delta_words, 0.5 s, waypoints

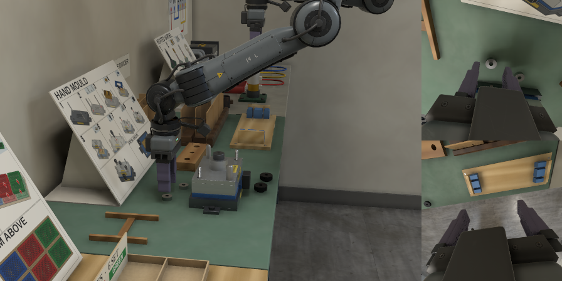R 139 252 1670, 0 100 0, 14 0 99, 94. L -100 492 1188, 0 100 1, 17 -1 99, 46. Base. Camera 536, 0 31 95, 100 -1 0

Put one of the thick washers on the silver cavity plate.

R right 0 tipaway 0 L left 1 down 21 near 1 ccw 1 B500500500
